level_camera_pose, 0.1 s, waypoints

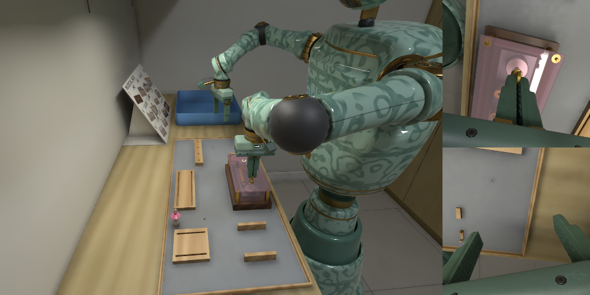R 10 431 1045, 0 100 0, -45 0 89, 88. L 107 458 655, 1 100 0, -99 1 -10, 3. Base. Camera 570, 1 49 87, 100 -3 0
R503608511500600500455500589088 L527615414501600500401501490003 B500500500

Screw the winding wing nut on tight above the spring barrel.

R503608511500600500455500590088 L527616414501600499401501489000 B499500500
